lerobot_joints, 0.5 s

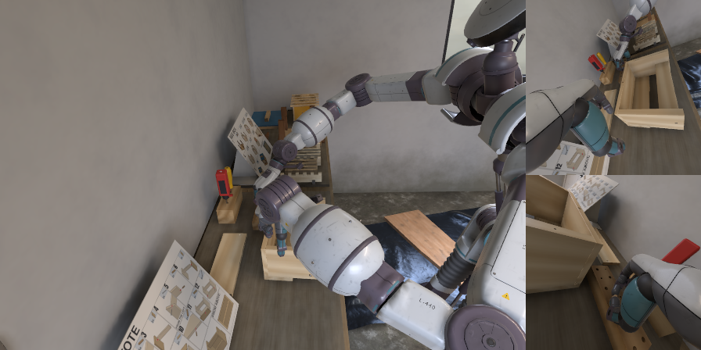R joints 83 55 -96 91 86 -23 -12, 738 -229 879, 11 11 -99, 71 69 15, 0, tips 24 44 133, 28 68 135, 9 55 81. L joints 59 51 -42 108 79 -73 -18, 648 197 1055, 0 1 -100, -49 87 1, 41, tips 21 -16 153, 22 -101 155, 8 -54 93. Torso joints 544. Base. Camera 536 945 1704, 14 -86 -49, -99 -11 -9
{"right_j1.pos": 82.8, "right_j2.pos": 54.8, "right_j3.pos": -95.9, "right_j4.pos": 91.5, "right_j5.pos": 86.5, "right_j6.pos": -23.1, "right_j7.pos": -11.5, "right_grip.pos": 0, "right_thumb_x.pos": 24.3, "right_thumb_y.pos": 44.4, "right_thumb_z.pos": 132.8, "right_index_x.pos": 27.8, "right_index_y.pos": 68.3, "right_index_z.pos": 135.0, "right_middle_x.pos": 8.8, "right_middle_y.pos": 54.7, "right_middle_z.pos": 80.9, "left_j1.pos": 58.7, "left_j2.pos": 50.9, "left_j3.pos": -41.7, "left_j4.pos": 108.3, "left_j5.pos": 79.1, "left_j6.pos": -73.1, "left_j7.pos": -18.2, "left_grip.pos": 35, "left_thumb_x.pos": 21.3, "left_thumb_y.pos": -15.5, "left_thumb_z.pos": 153.3, "left_index_x.pos": 21.7, "left_index_y.pos": -100.6, "left_index_z.pos": 155.0, "left_middle_x.pos": 8.4, "left_middle_y.pos": -54.1, "left_middle_z.pos": 92.7, "t1.pos": 543.8, "forward.pos": 0.0, "left.pos": 0.0, "turn_left.pos": 0.0}

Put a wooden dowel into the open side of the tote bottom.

{"right_j1.pos": 85.7, "right_j2.pos": 55.8, "right_j3.pos": -94.3, "right_j4.pos": 94.9, "right_j5.pos": 87.2, "right_j6.pos": -27.4, "right_j7.pos": -10.3, "right_grip.pos": 0, "right_thumb_x.pos": 24.6, "right_thumb_y.pos": 47.5, "right_thumb_z.pos": 131.9, "right_index_x.pos": 28.0, "right_index_y.pos": 65.5, "right_index_z.pos": 133.9, "right_middle_x.pos": 8.8, "right_middle_y.pos": 54.7, "right_middle_z.pos": 80.9, "left_j1.pos": 58.7, "left_j2.pos": 50.9, "left_j3.pos": -41.7, "left_j4.pos": 108.2, "left_j5.pos": 79.1, "left_j6.pos": -73.1, "left_j7.pos": -18.2, "left_grip.pos": 35, "left_thumb_x.pos": 21.5, "left_thumb_y.pos": -15.6, "left_thumb_z.pos": 153.2, "left_index_x.pos": 22.2, "left_index_y.pos": -100.6, "left_index_z.pos": 155.0, "left_middle_x.pos": 9.2, "left_middle_y.pos": -54.1, "left_middle_z.pos": 92.8, "t1.pos": 544.0, "forward.pos": -0.1, "left.pos": 0.0, "turn_left.pos": 0.0}
